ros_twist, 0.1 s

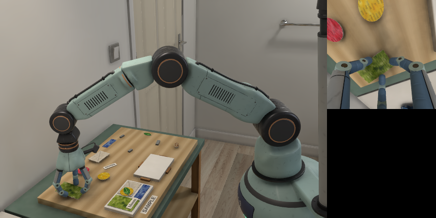R 604 -37 49, 1 0 -100, -7 100 0, 48, tips 0 -33 146, 25 14 145, -28 18 146. Base. Camera 390 850 683, -9 -92 -39, -99 11 -3

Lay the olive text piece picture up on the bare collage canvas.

twist: {linear: {x: -0.026, y: -0.002, z: 0.074}, angular: {x: 0.00, y: 0.00, z: 0.00}}
gripper: {position: 0.033}
thumb: {thumb_x: 0.000, thumb_y: 0.000, thumb_z: 0.000}
index: {index_x: 0.000, index_y: 0.000, index_z: 0.000}
middle: {middle_x: 0.000, middle_y: 0.000, middle_z: 0.000}
cmd_vel: {linear: {x: 0.000, y: 0.000}, angular: {z: 0.00}}
